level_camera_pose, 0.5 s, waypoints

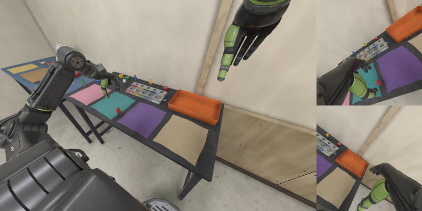R 177 110 280, 0 100 0, 50 0 87, 96, tips 15 -12 123, 21 106 124, 4 106 125, -13 107 122, -28 104 102. L -241 314 466, 0 100 -1, -39 -1 -92, 58, tips 15 -12 124, 24 -86 126, 6 -84 125, -10 -40 66, -21 -39 59. Base. Head 30 41. Camera 1401, 0 66 75, 100 0 0
R544527320500600500550500587096t500500500i500500500m500500500r500500500l500500500 L440579367500600499461499408058t500500500i500500500m500500500r500500500l500500500 B500500500 E500500

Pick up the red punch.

L433608377500600499473499404060t500503500i500502500m500499501
